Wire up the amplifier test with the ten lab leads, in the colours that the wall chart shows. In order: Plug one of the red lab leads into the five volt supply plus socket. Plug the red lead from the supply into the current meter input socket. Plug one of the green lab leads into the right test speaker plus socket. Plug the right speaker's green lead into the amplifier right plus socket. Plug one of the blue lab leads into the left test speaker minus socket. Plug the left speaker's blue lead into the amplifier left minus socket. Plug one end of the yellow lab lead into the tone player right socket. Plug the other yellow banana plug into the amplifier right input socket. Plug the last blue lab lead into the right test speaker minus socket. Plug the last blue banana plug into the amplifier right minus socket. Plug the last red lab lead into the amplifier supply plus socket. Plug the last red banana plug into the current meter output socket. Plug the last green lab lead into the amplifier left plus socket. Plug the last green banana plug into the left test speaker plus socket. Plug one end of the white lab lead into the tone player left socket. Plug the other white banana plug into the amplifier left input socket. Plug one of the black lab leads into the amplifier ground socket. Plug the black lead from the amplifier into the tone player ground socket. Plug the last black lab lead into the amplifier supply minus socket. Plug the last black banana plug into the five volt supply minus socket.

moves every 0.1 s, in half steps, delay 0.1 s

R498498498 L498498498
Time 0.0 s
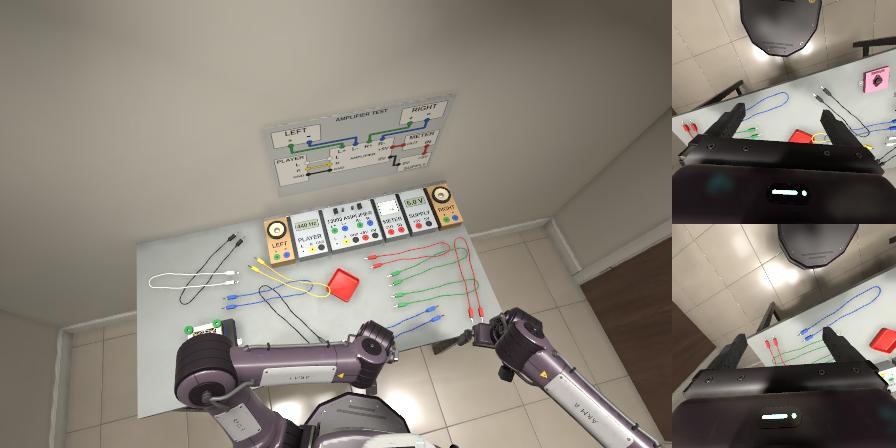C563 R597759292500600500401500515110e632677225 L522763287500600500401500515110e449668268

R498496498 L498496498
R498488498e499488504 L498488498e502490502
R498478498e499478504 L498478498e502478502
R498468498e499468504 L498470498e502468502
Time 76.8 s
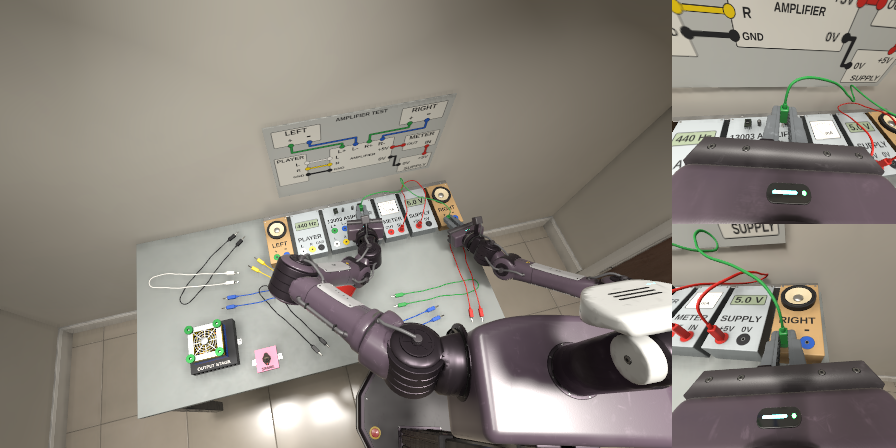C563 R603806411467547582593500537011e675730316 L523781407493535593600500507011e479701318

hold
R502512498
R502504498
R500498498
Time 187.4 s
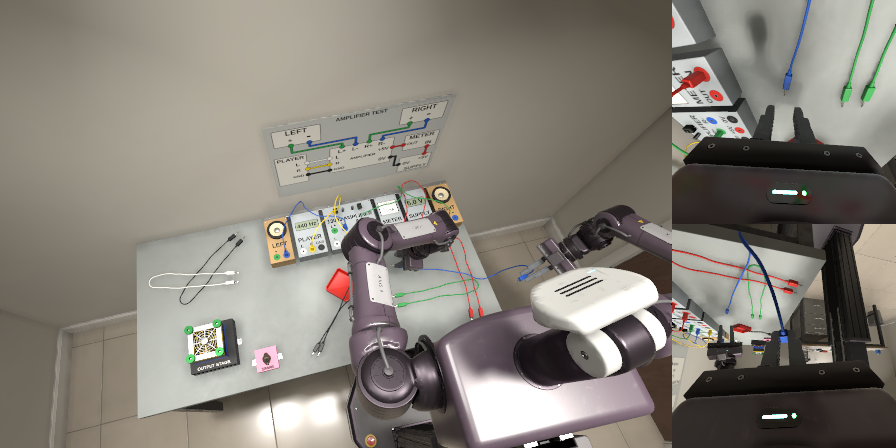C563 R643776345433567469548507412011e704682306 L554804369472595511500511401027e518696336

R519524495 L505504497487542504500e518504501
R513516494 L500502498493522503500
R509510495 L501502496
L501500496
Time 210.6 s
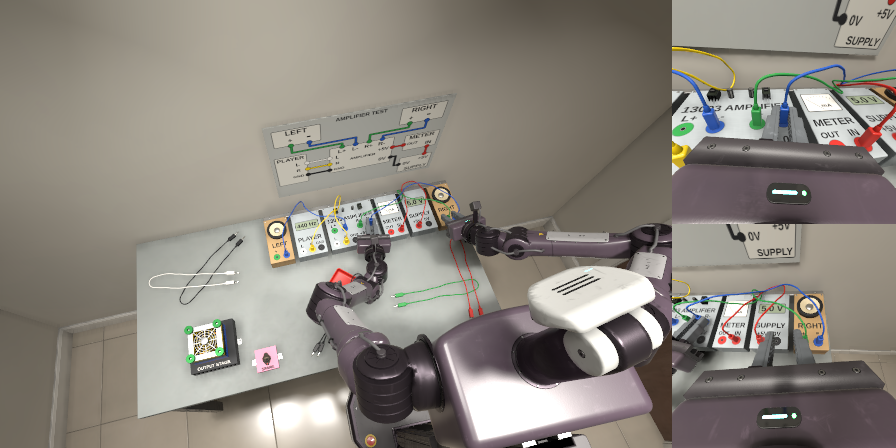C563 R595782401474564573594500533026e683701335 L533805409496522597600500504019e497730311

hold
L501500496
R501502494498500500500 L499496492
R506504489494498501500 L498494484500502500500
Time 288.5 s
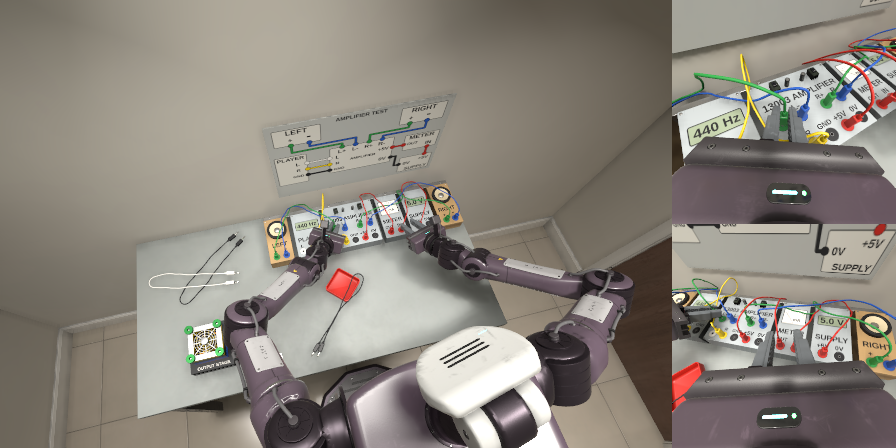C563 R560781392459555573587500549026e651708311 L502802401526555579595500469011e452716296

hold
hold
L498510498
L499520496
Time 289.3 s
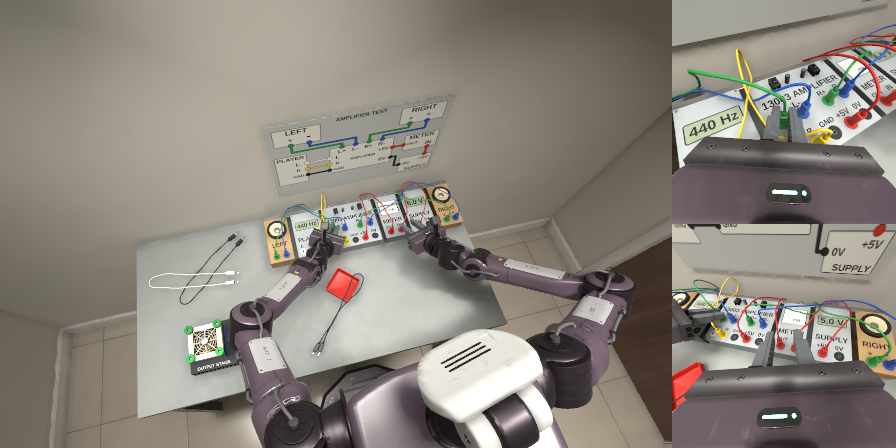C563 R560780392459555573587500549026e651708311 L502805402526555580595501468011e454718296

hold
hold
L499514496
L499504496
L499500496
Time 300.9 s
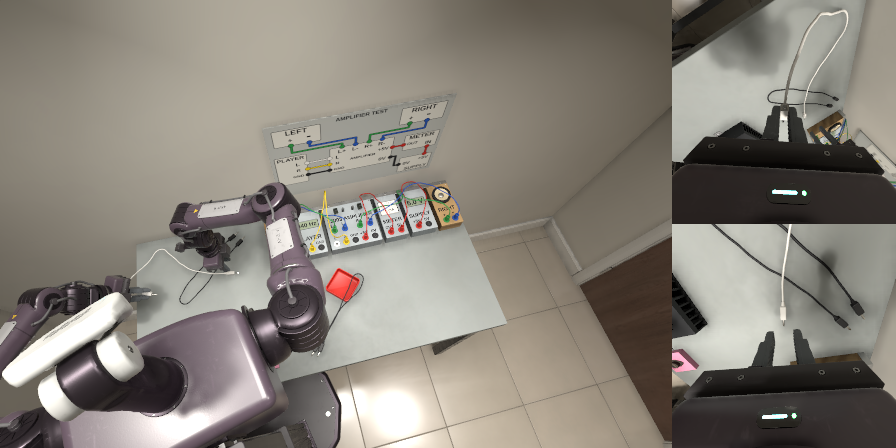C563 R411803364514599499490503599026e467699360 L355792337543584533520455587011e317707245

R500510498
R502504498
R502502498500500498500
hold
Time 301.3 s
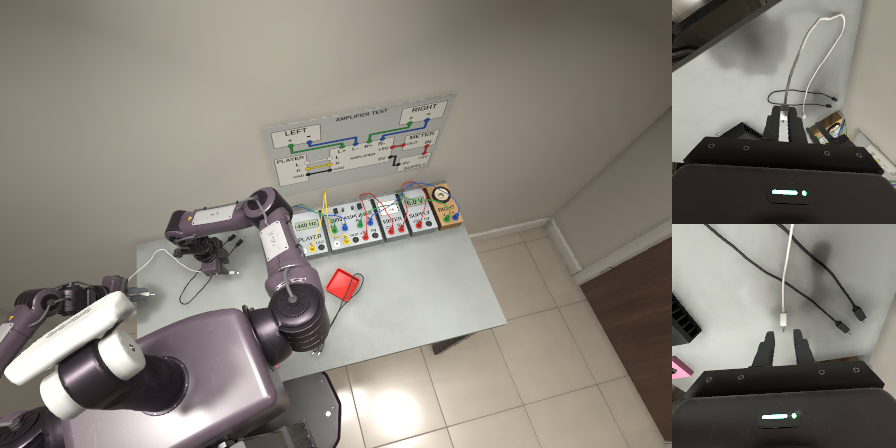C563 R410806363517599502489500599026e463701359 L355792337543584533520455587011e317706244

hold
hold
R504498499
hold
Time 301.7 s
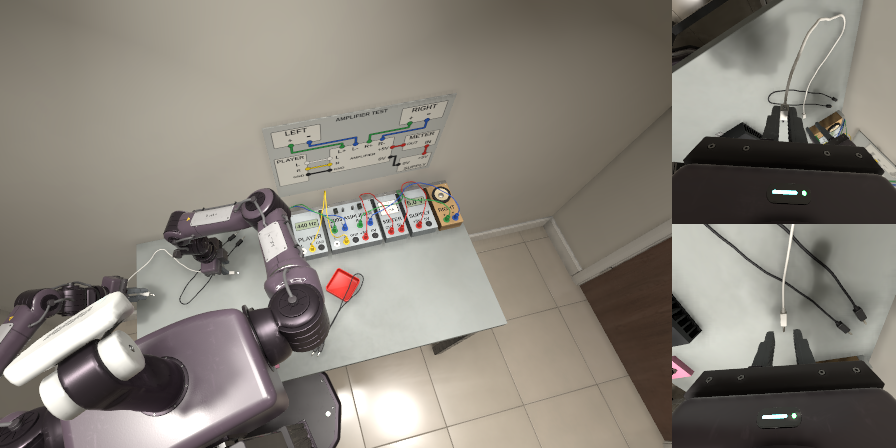C563 R410806363518598502489500599026e462701358 L354792337543584533520455587011e317706244

hold
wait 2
R504498501 L504498501
R506498501
L504498501
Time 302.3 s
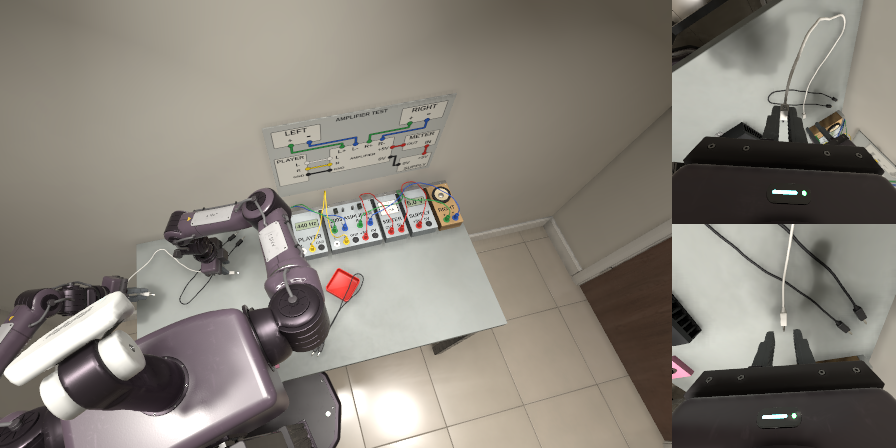C563 R410806363518598502489500599026e462701358 L355792337543584533520455587011e317706244

hold
hold
R500510498501500496500
R498526498501502490500
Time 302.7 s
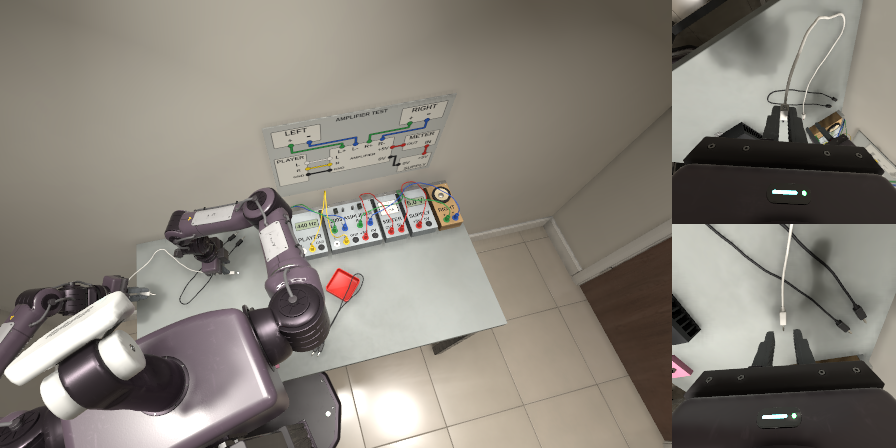C563 R411806363518598502489500599026e462701358 L355792337543584533520455587011e317706244

R496540497502502486500
R496548499502502488500
R498544500501502492500
R502534498
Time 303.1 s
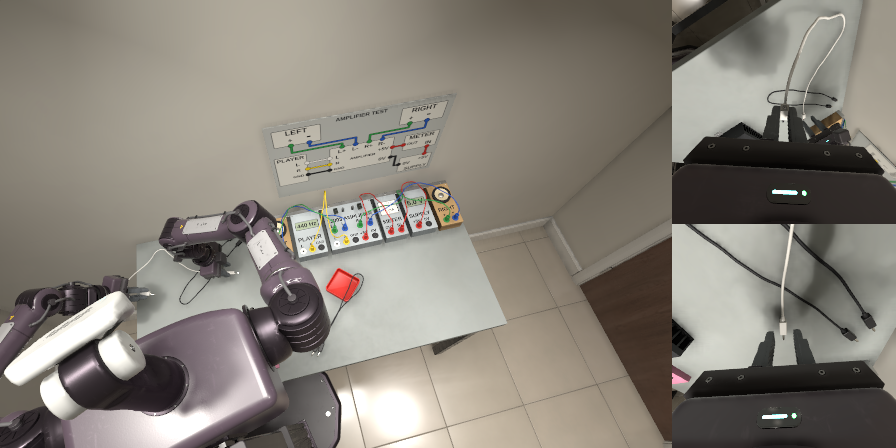C563 R409814363526596502490500600026e452706351 L355792337543584533520455587011e317706244

R504520499
R504512499
hold
R502500498
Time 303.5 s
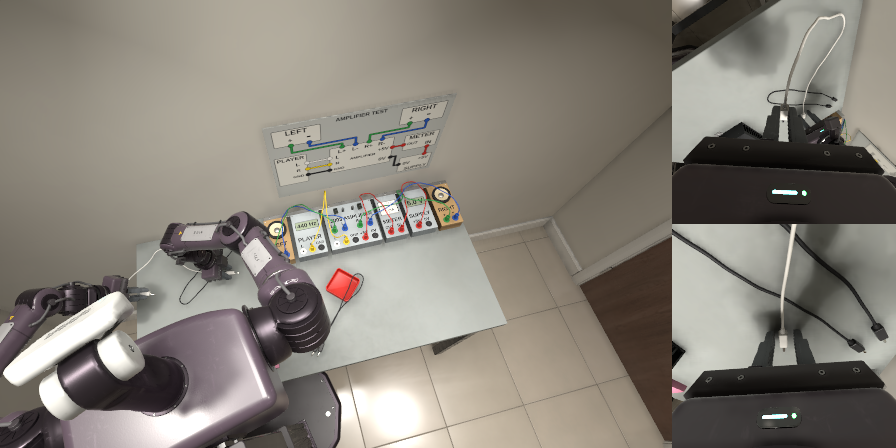C563 R409820363528596502491500600026e448710347 L355792337543584533520455587011e317706245

hold
hold
hold
R502502498500500500474
hold
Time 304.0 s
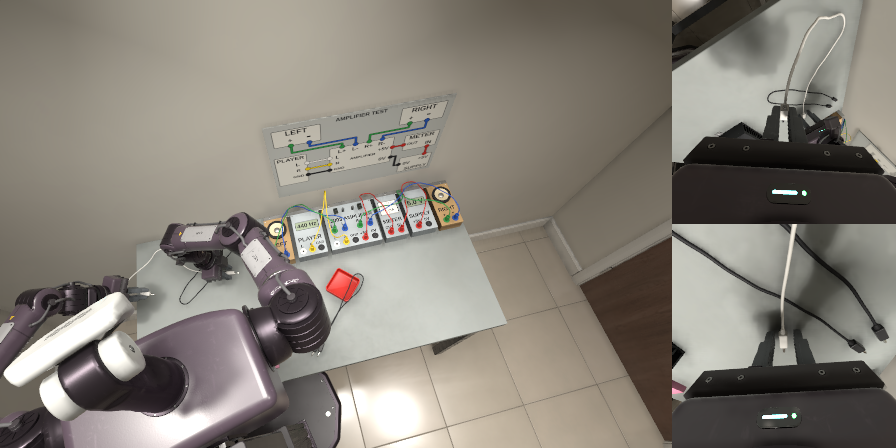C563 R409820363528596503491500600026e448710347 L355792337543584533520455587011e317706245

hold
hold
hold
hold
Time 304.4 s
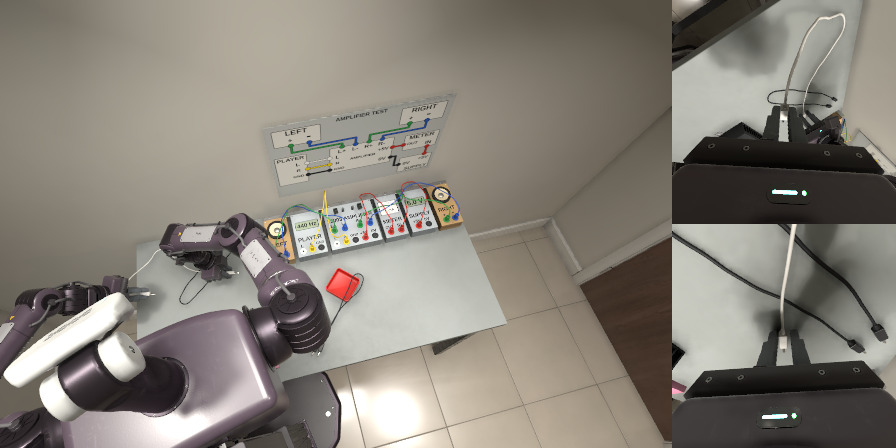C563 R409820363528596503491500600012e447710347 L355792337543584533520455587011e317706245

hold
hold
R506496499 L502496500504502503500
R506488501 L502492502507506505500
R508478503502500502500 L503488505511508508500
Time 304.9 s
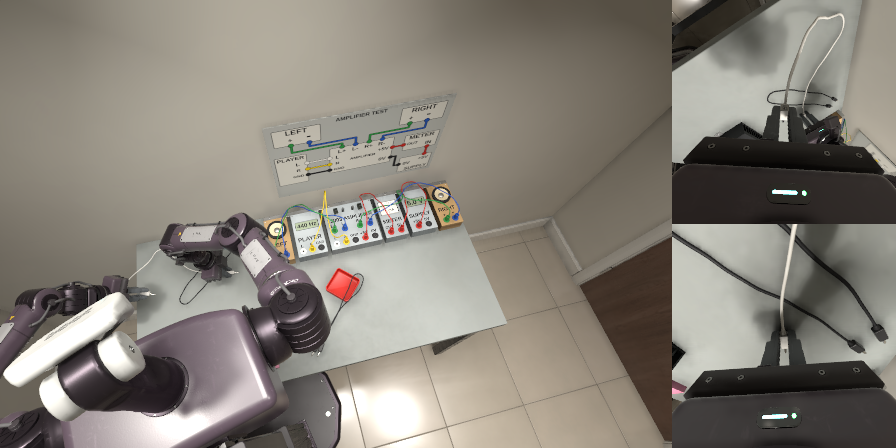C563 R409820363528596503491500600011e448710347 L355792337543584534521455587011e317706244

R509470505505502507500 L505482507516510513500e495488495
R511462510510508512500 L505478509520512517500
R511452518517514519500 L504470515525516520500
R515442524524520530500 L503466519529518523500
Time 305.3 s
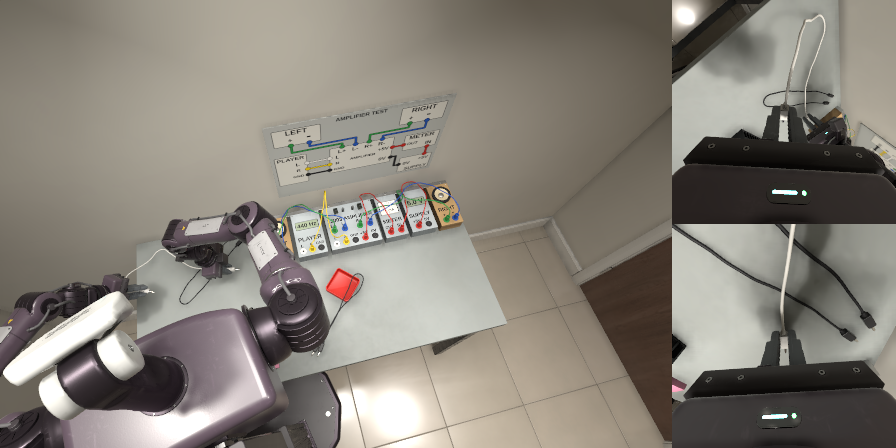C563 R410814365523597506493495600011e455706354 L355788339538583540532447579011e316704242

R518434529527526538500 L503460521532518527500
R521430534526528544500 L505456521532520529500
R523430538523526548500 L507454521532520531500
R526428540521528548500 L504454525531518535500
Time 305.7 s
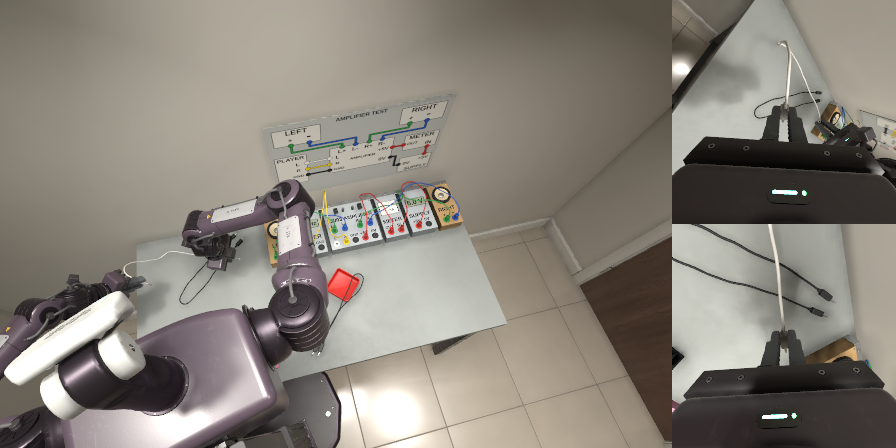C563 R414800372499597524516477596011e480697363 L355780344529579555553439559011e315701237

R530426545521530550500 L502454525529516537500
R533424547521532550500 L502450525529516539500
R537422550521532550500 L504448525526516542500
R537422548521530550500 L504450525524514544500
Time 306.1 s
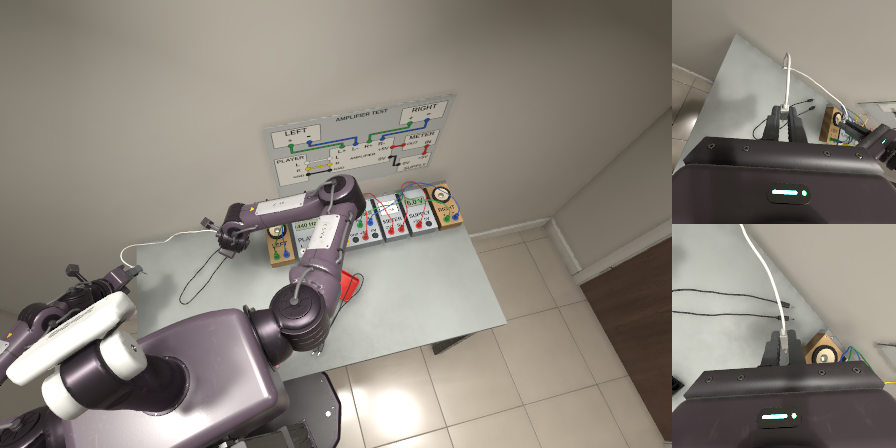C563 R420784382473586543547473584011e509692361 L356770350517571569576446537011e314699235

R538424546519528547500 L502452525522512544500
R534426544517526547500 L503454523520510543500
R531430539517520547500 L503456523516510541500
R527434534517514545500 L501460520514508539500
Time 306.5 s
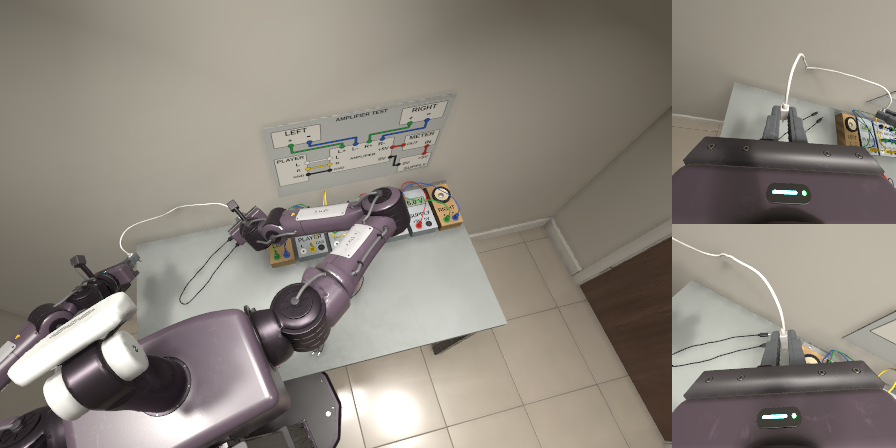C563 R428766392456565562572485567011e532688350 L357759355501561579593470521011e314700236

R522438530518508541500 L502464516513506536500
R517450521519500533500 L502472512512504530500
R512464512519496521500 L501480508509502522500
R505476507514496512500 L499486504506500513500
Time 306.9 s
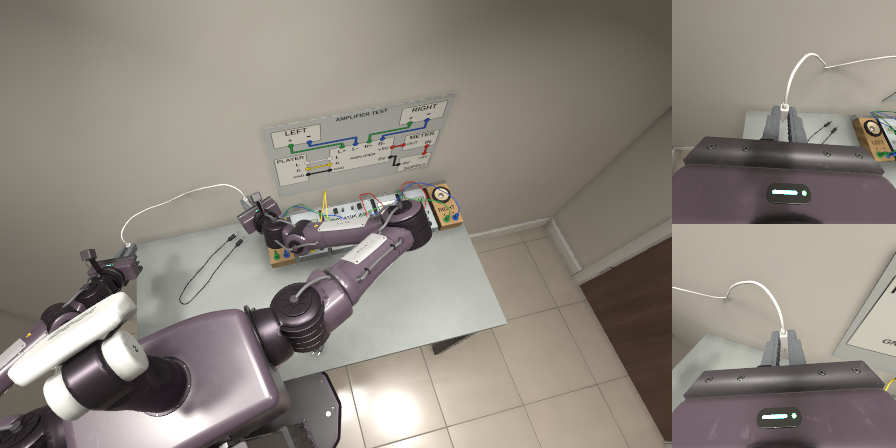C563 R434753399445541572580500561011e541687342 L357751360490552585599495515011e315701239

R502488502509498507500 L500492502
R500494500505498505500 L500496500
R498498498 L500498498500500500500
Re495498505 L501498496
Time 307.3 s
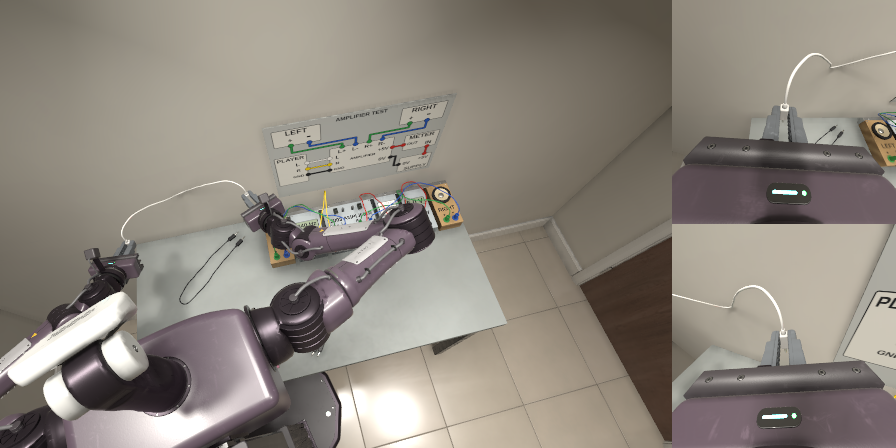C563 R435750400441532574578500562011e541688341 L357750361487549586599500515011e315702240

hold
hold
hold
hold
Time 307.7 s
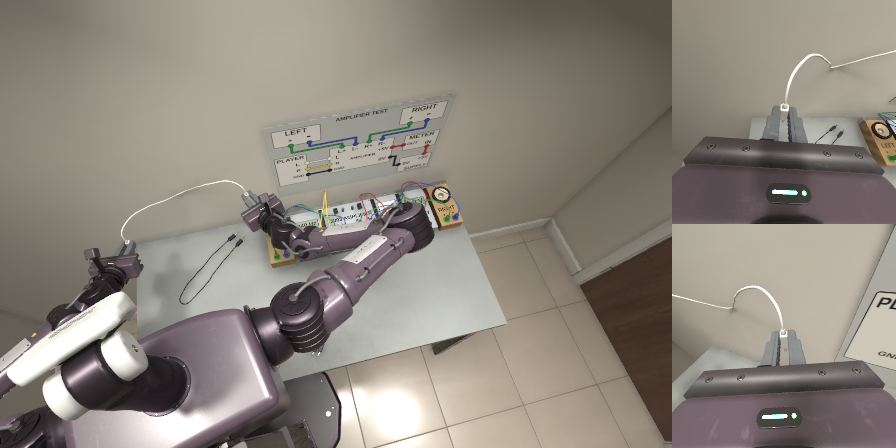C563 R435750401441531574578500562011e541687341 L357749361487549586599500515011e315701240

hold
R499498496 L498500498
hold
L499498496
R498500498
hold
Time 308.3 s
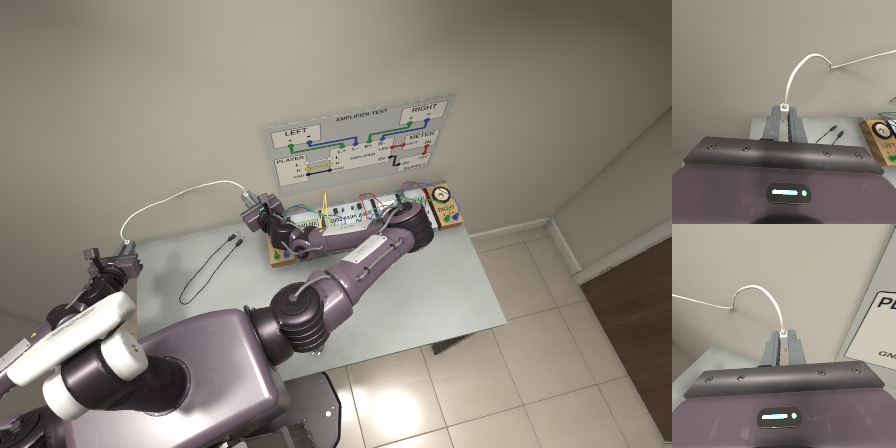C563 R434749400441531574578500562011e541687342 L357750361487549586599500515011e315701240

hold
hold
B496494497
B488485491
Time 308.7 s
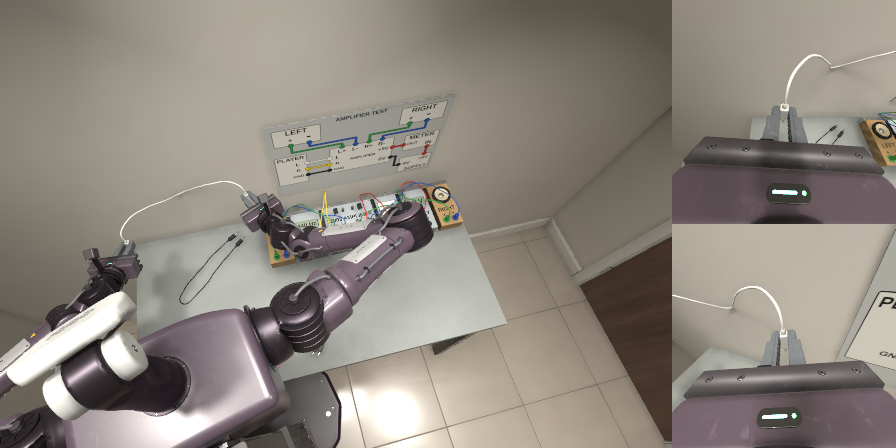C563 R434750400441531574578500562011e541687342 L357750360487549586599500515011e315701239

B479474484
B471466478
L517494496 B465459474
B462455472
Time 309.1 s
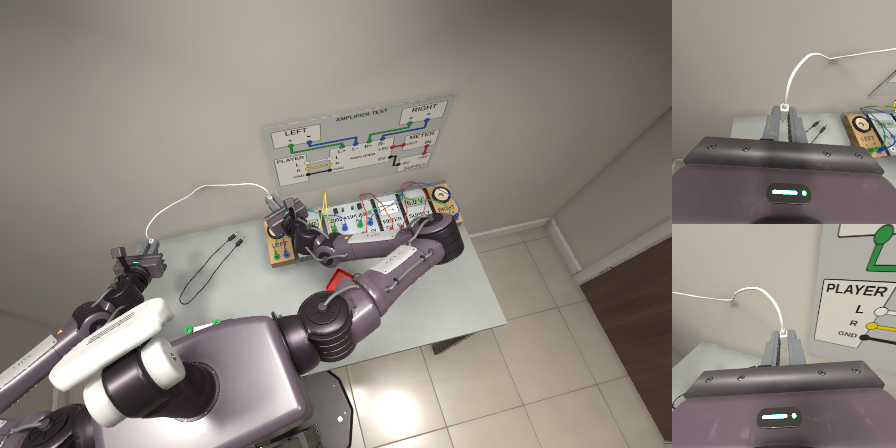C563 R458750397445532577581500558011e558687334 L378750361492549587600500509011e327701242

R500498498 B461453471
B462455472
B466459474
B471464477
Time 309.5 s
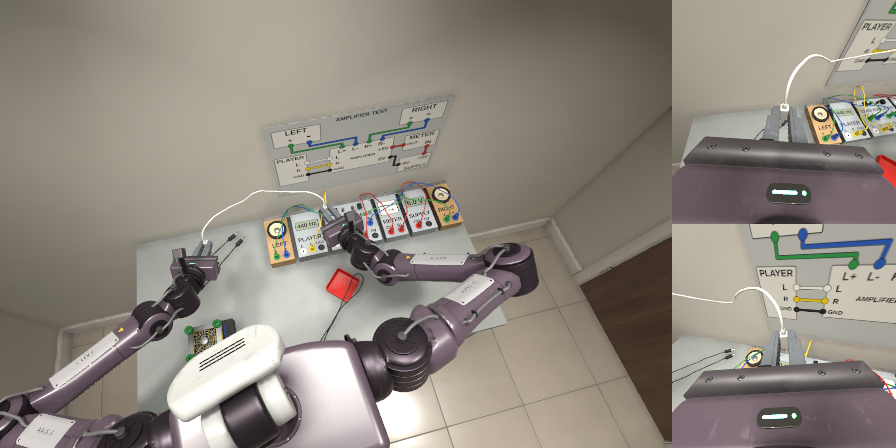C563 R498750389452531582586501551011e590687318 L415749360499549587600500500011e353701246

B477472482
B484482488
B493492495
hold
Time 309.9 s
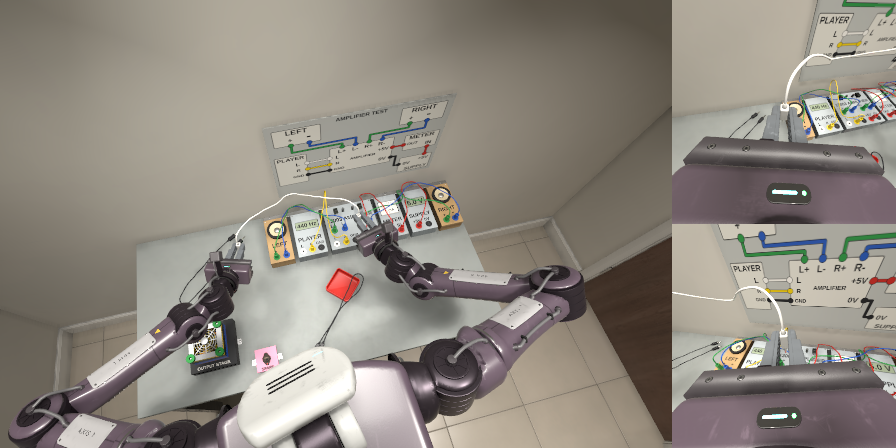C563 R519750383456531584589501546011e610688306 L435749358504549587600501496011e369701248

hold
hold
hold
hold
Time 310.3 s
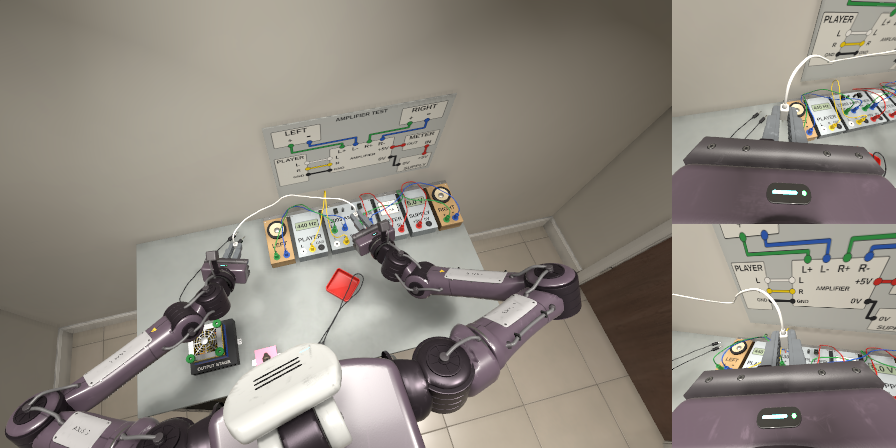C563 R516750384456532584589500547011e610688306 L432750359504549587600500496011e369701248

hold
hold
hold
hold
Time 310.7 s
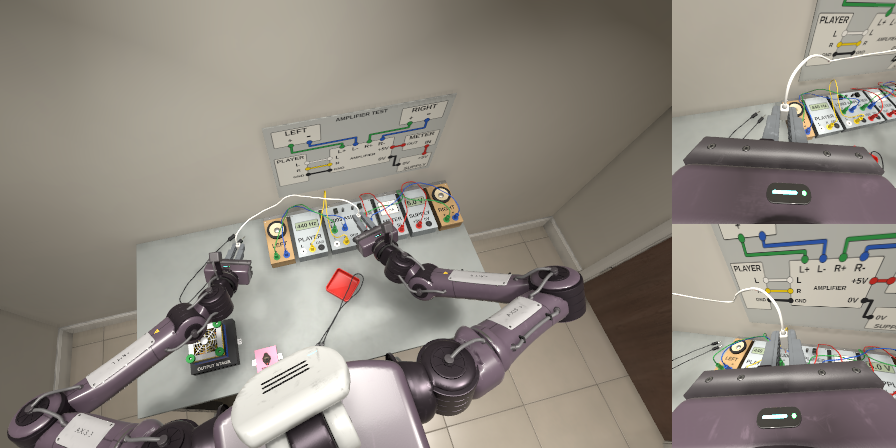C563 R518750383456531584589501546011e611687305 L434749358504549587600500496011e370701248

hold
hold
R499498506 L500502512
R497498522 L499508534
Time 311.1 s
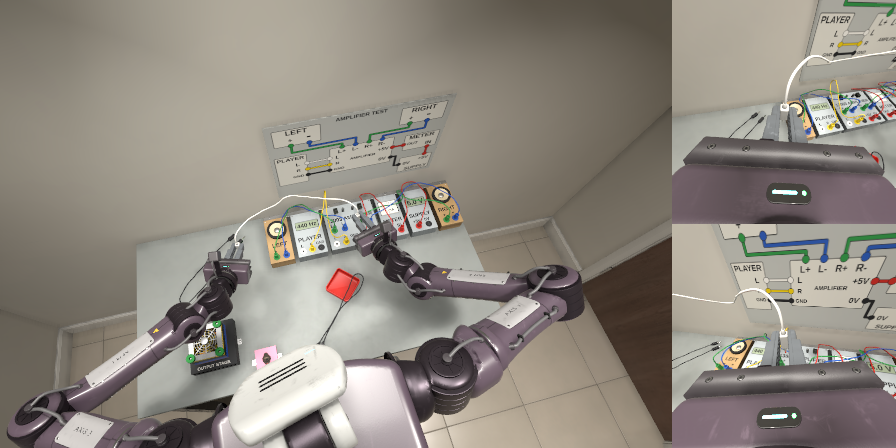C563 R517750383456531584589500546011e611687305 L433750359504549587600500496011e370701248

R490500541 L499516563
R487502557500502500500 L499522585
R485502573 L503528604
R484504582 L509530613
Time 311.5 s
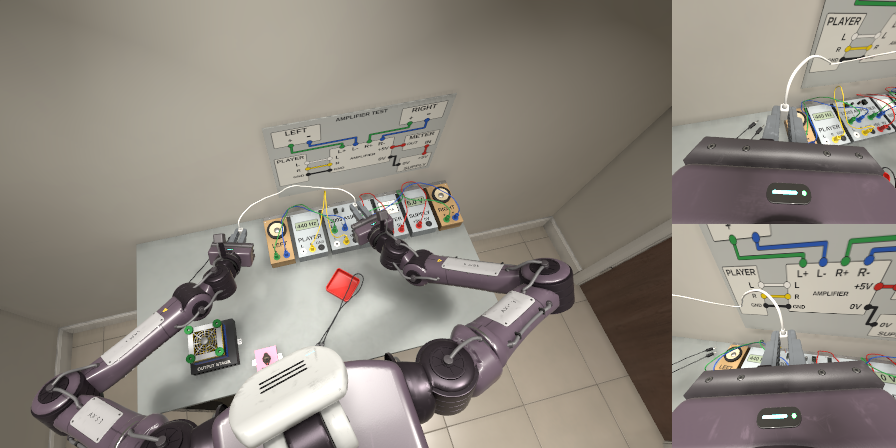C563 R515750394456531584589500546011e608688310 L434754375504549587600500496011e374705257

R482510590500502500500 L521536612
R484518593e446512552 L537540601
R490532581500504498500 L566546557
R497544560 L590548505500498500500
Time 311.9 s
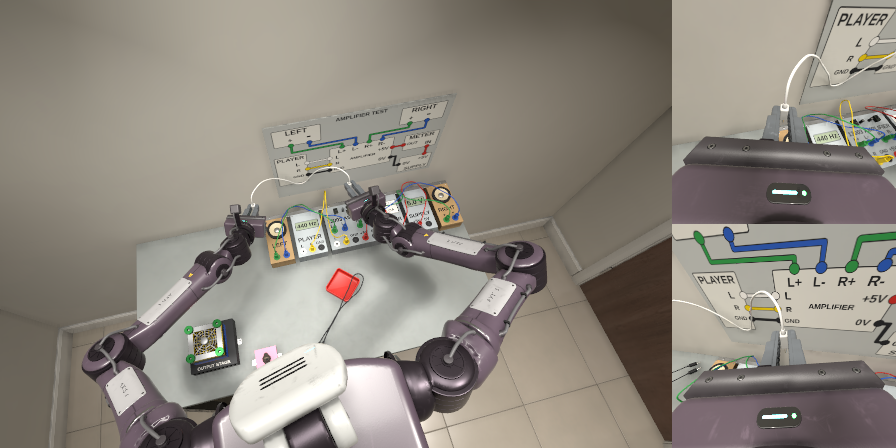C563 R512753413457531585589501545011e599691319 L438762397504549587600500496011e387712276

R507550521500504500500 L594546455
R514550486 L589542422
R519550456500502500500 L580544411
R523550441500504500500 L574552414
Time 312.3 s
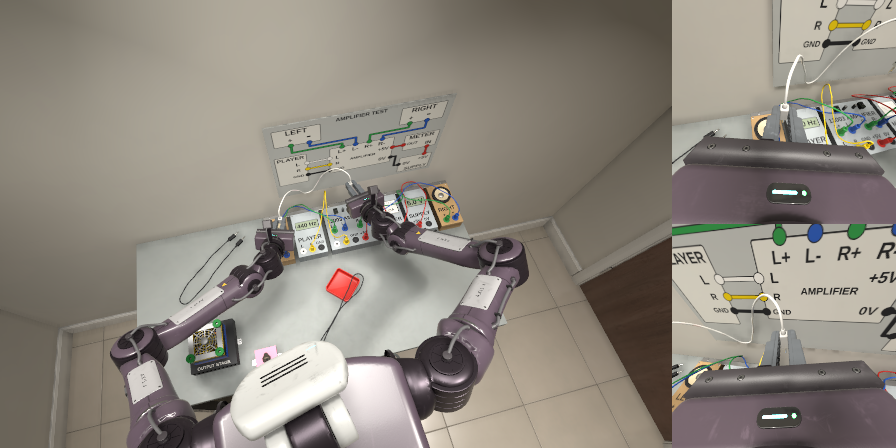C563 R513764420460532586591500543011e592696324 L458772391503550587600500497011e396719280

R527550429 L560566434
R528550423500502498500 L549576457
R527540429 L530574486
R519528442502502500500e506510489 L513562508
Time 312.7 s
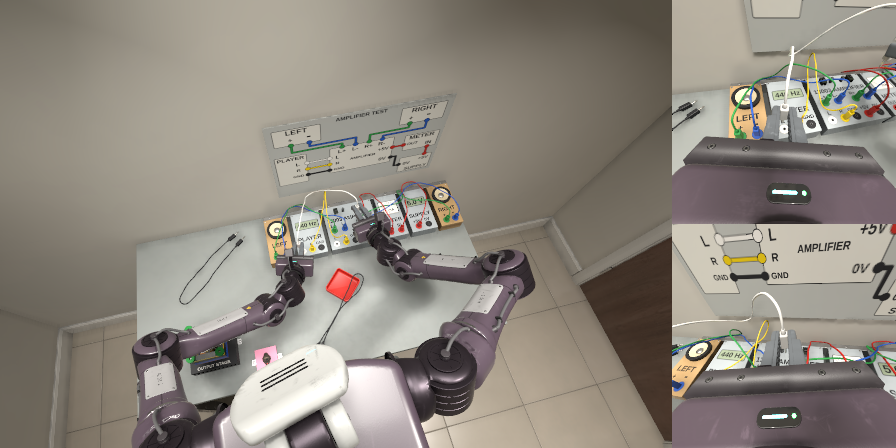C563 R520777403462532587591500540011e595701319 L473789376503550587600500496011e403725280

R512516459e501506496 L504546515
R506508473500502500500 L498530514
R502504484 L497516510
R500502490 L497506504
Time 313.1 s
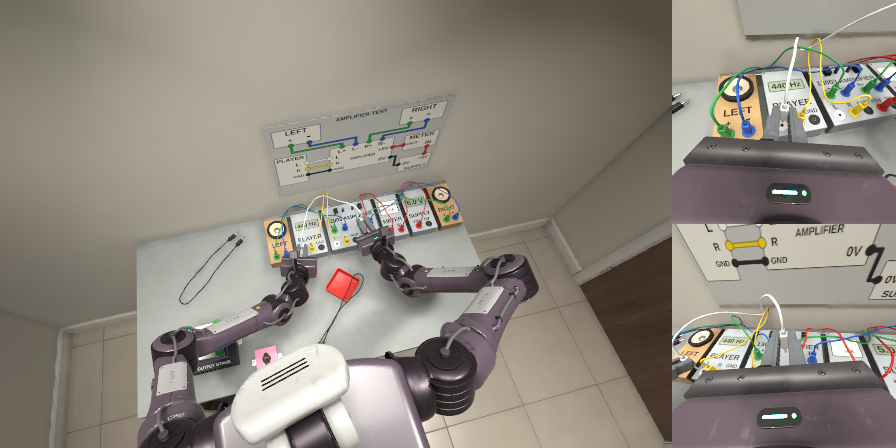C563 R522780396463532587592500539011e597702317 L474798380503549587600500497011e411729281

hold
hold
L498498498
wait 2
L500504498
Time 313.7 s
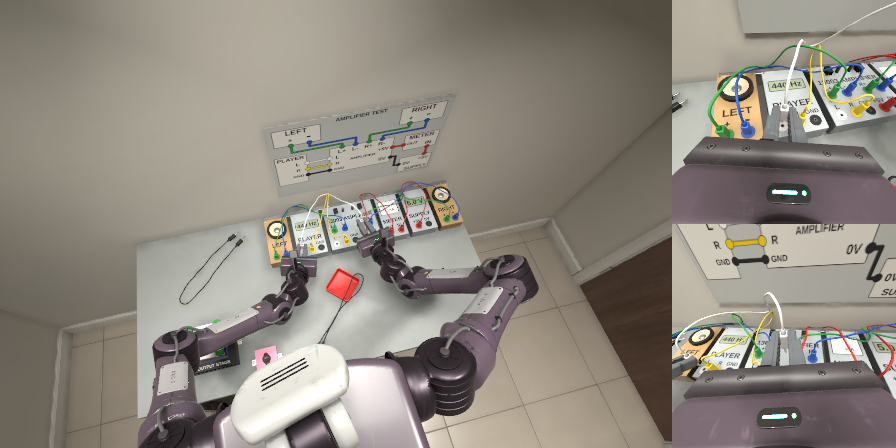C563 R523781395463532587592500539011e597702317 L474799380503550587600500496011e412729282

L500510498
L498512498
L498510498
L498508498
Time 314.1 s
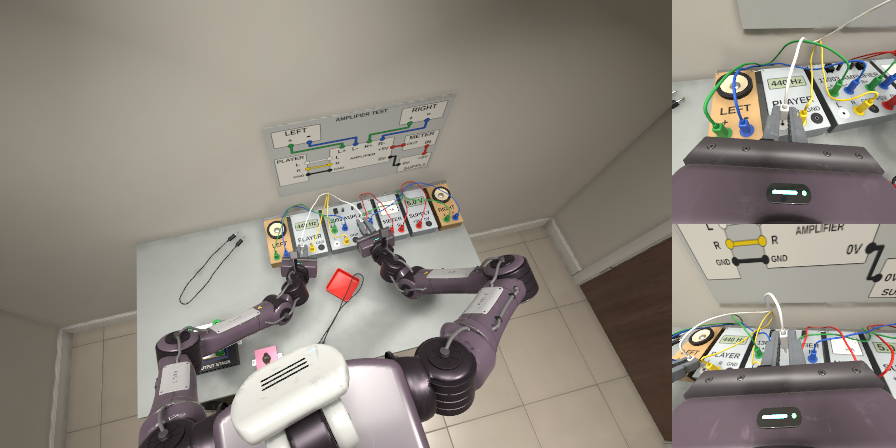C563 R523781395463532587592500539011e597702317 L474801380503550587600500497011e413730282

L501508496
L501510496
R500498498 L498512498
hold
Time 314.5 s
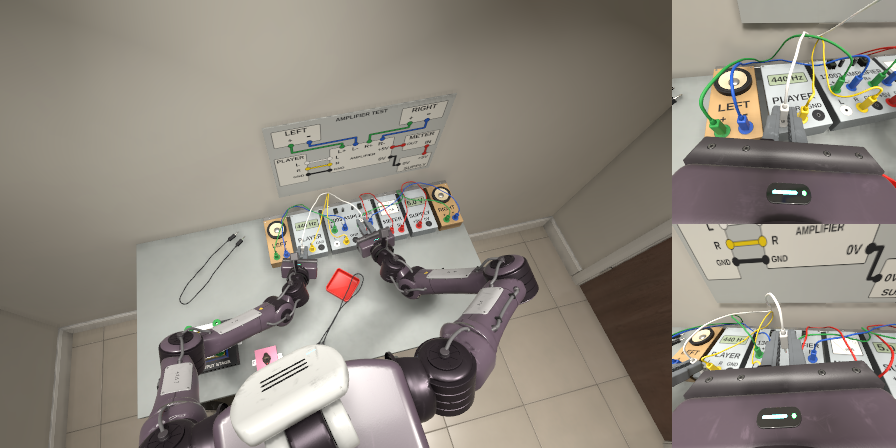C563 R523781395463532587592500539011e597702317 L474804380503550587600500497011e415730281

hold
R498498498
hold
L498502500
L498510500
L498518500
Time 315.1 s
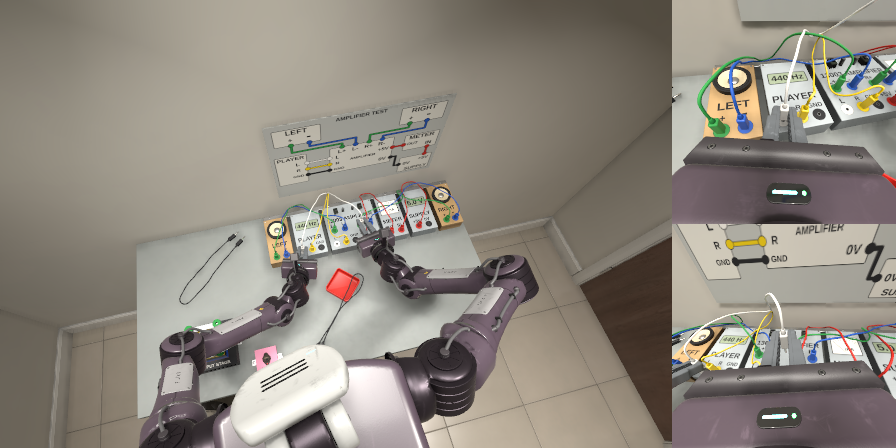C563 R523781395463532587592500539011e597702317 L474804380503550587600500496011e415731281

L498520500
L498524500
L498520500
L498522500
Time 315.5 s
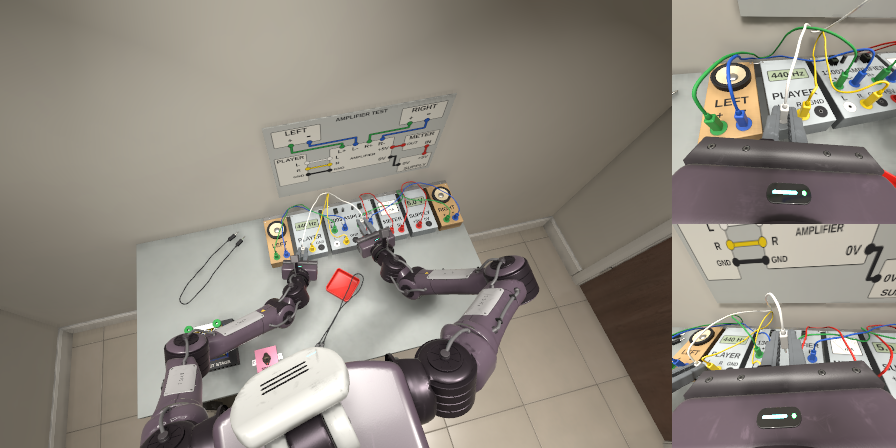C563 R523780395463532587592500539011e597702317 L474806380503548587600500497011e417732281

hold
hold
L498512500
L498504500
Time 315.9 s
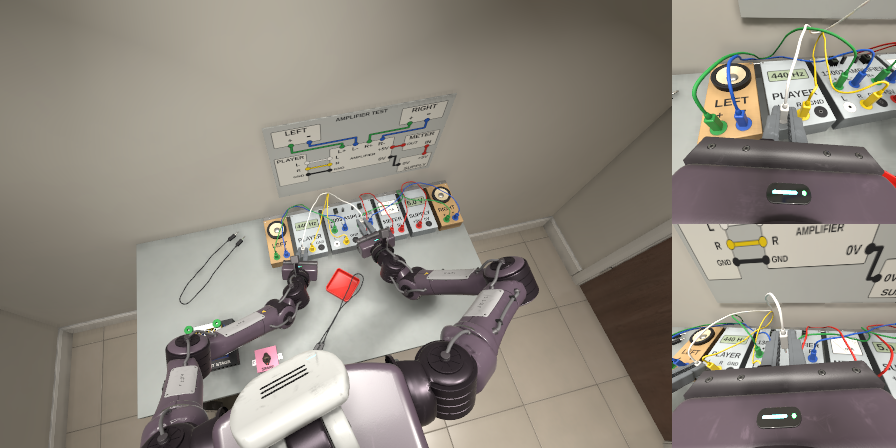C563 R523781395463532587592500539011e597703317 L474806380503548588600500497011e418732281

L498498500
L498496500498500500500
L498494498
hold
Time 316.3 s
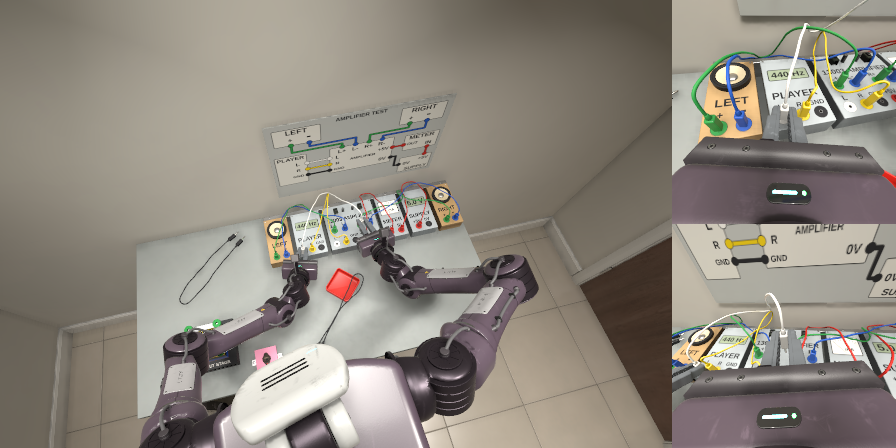C563 R523781395463532587592500539011e597702317 L474806380503550587600500497011e416732281

hold
L498494498500500500516
hold
hold
hold
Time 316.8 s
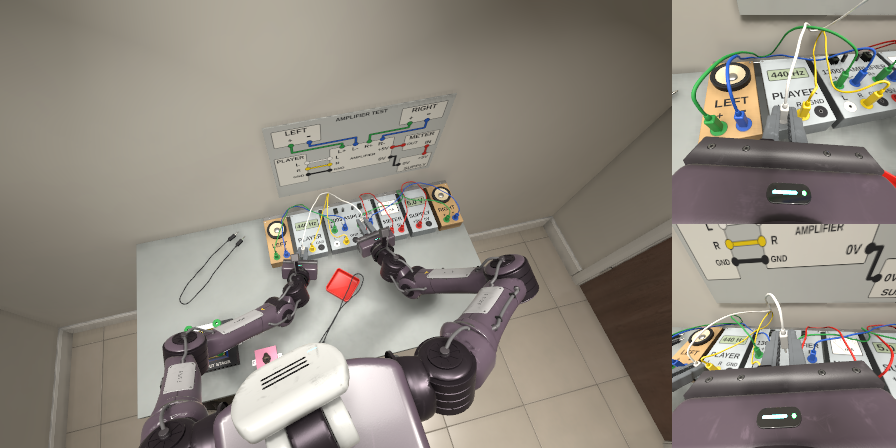C563 R523781395463532587592500539011e597702317 L474806380503550587600500497011e416731281

L498494498
hold
hold
L500498490
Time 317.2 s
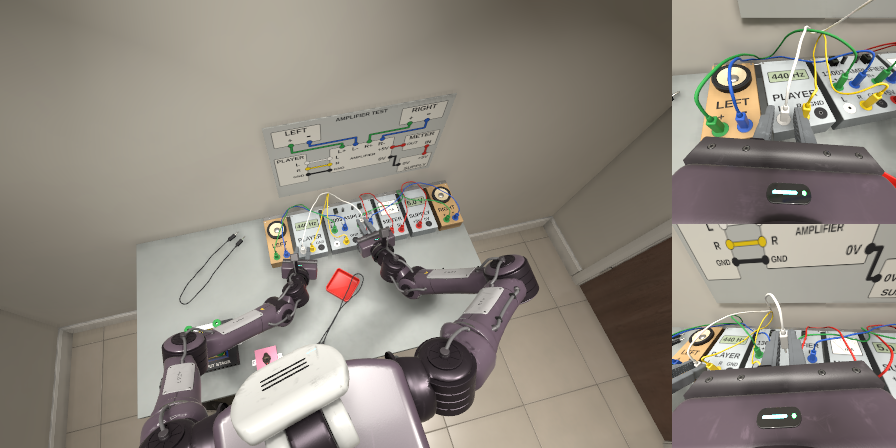C563 R523781395463532587592500539011e597702317 L474806380503550587600500497027e416731281

L499494478
L497488463
R497498495 L494482448
R491500493 L484468435
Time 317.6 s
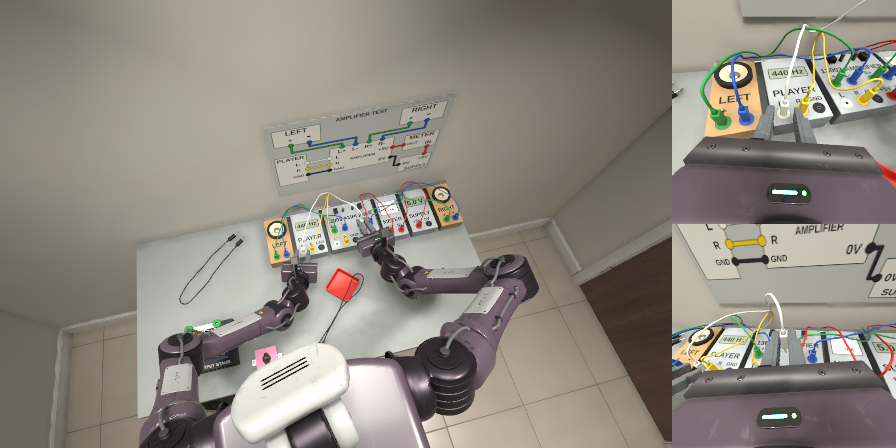C563 R523781395463532587592500539011e597702317 L474805376503550587600500497027e413731280

R480506487 L472456429
R460510470 L452444442
R442516453 L435434460
R437528450 L430432471
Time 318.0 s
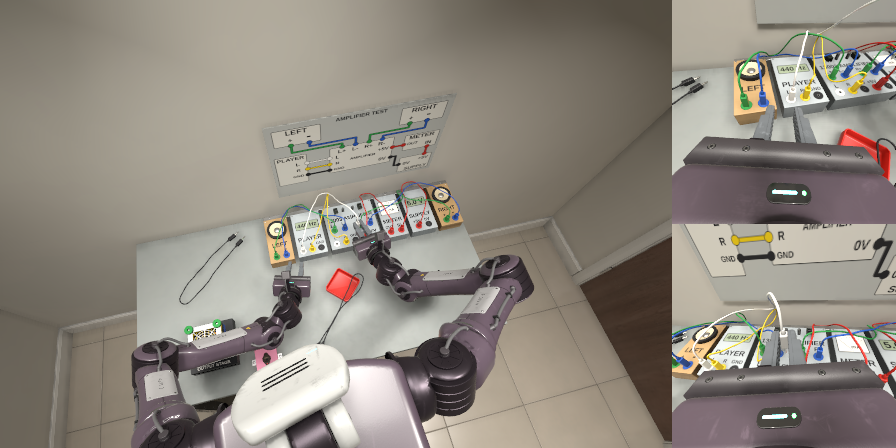C563 R518782392463532587592500539011e595705318 L468795362503550587600500497027e399726275

R440540459500502500500 L435438474
R454546483 L455454477e455462475
R471546506 L475470480
R484538514 L490486488
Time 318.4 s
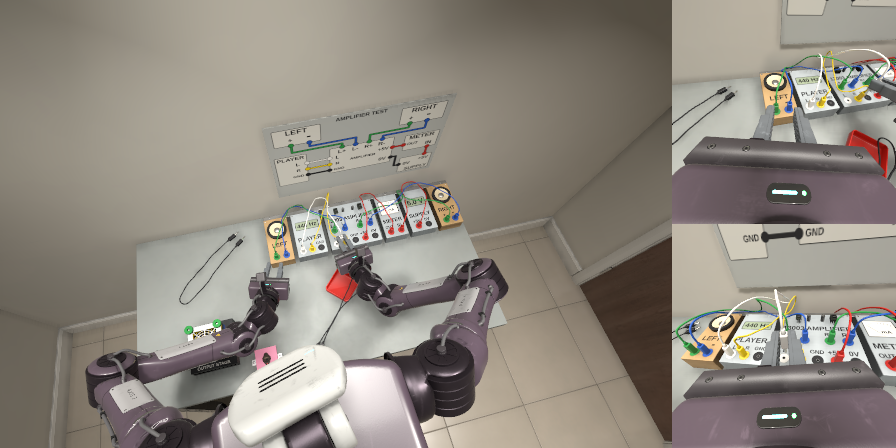C563 R505791384464532588592500538011e584715320 L454782357503550587600500497027e385717268

R492524511 L497496495
R497512508
R497506504
hold
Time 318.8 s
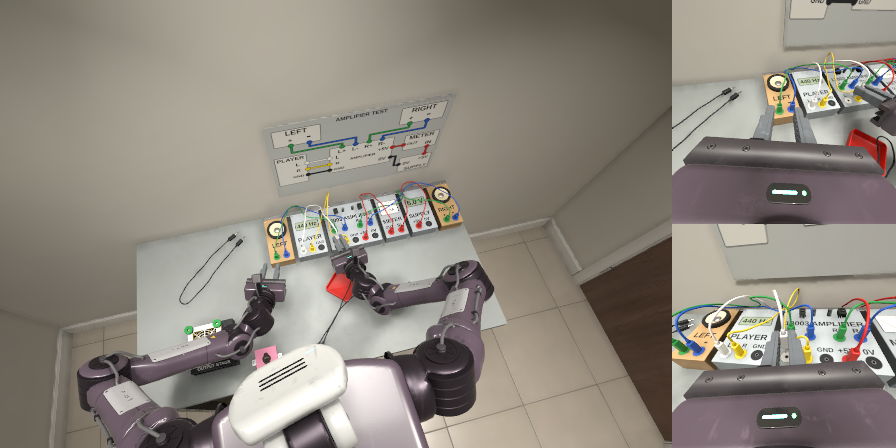C563 R503797388464532587592500538011e579719320 L453781356503550587600500497027e383715267

R500500498
hold
hold
hold
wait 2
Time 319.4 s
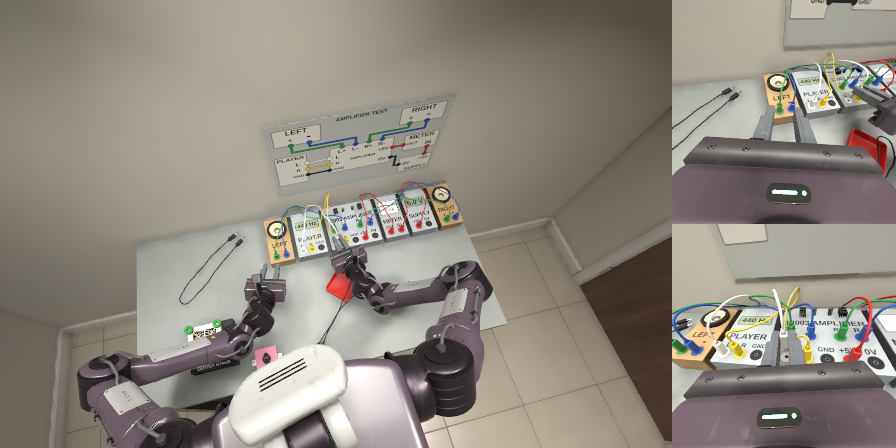C563 R503798388463532587592500538011e579719320 L453781355503550587600500497027e383715267

R502496498 L503498496
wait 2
L500498498
hold
R498500498
R499506496
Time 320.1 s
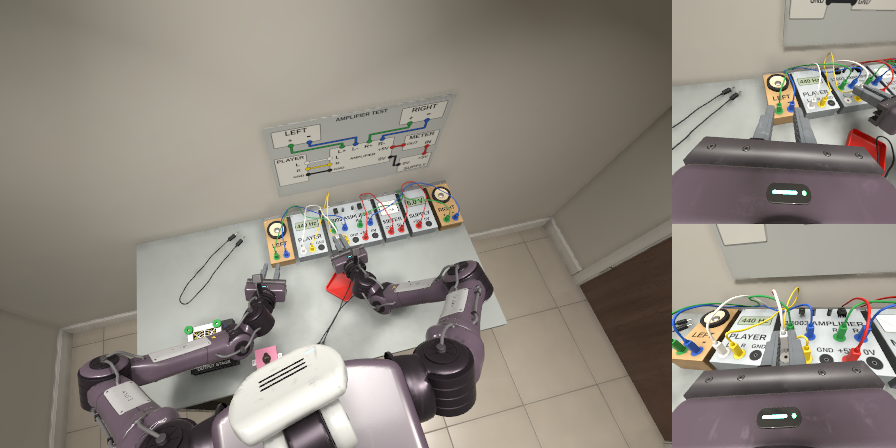C563 R503797388464532587592500538011e579719320 L453781355503550587600500497027e384715267

R499512496
R500512498
R500510498e487506504
R500510498
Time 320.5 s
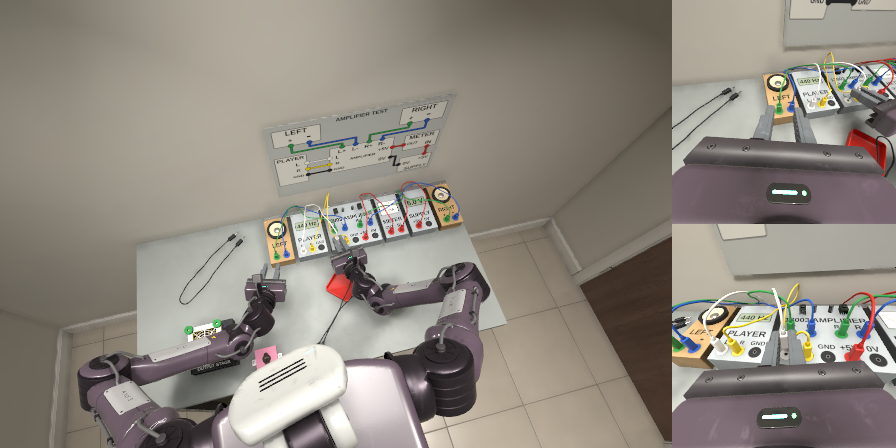C563 R503800388464532587592500538011e578720319 L453781355503550587600500497027e384715267

R498508498
R501510496
R500508498
R500506498
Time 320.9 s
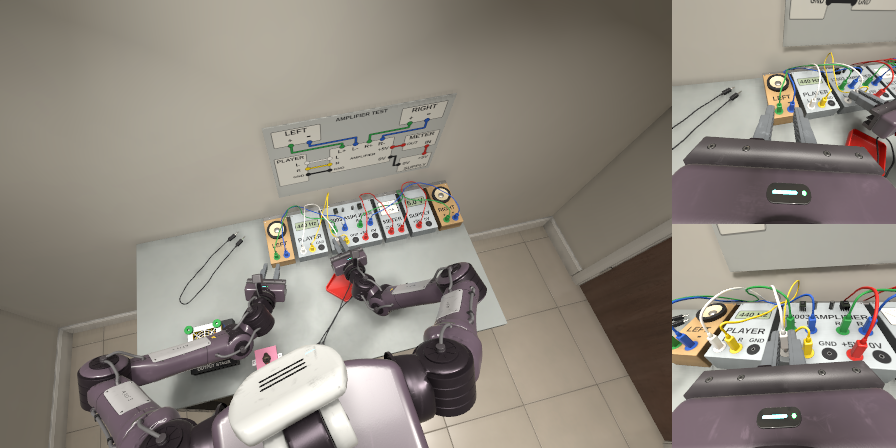C563 R503802388463532588592500538011e576721320 L453781355503550587600500497027e383716267

hold
hold
R500514498
R500524498
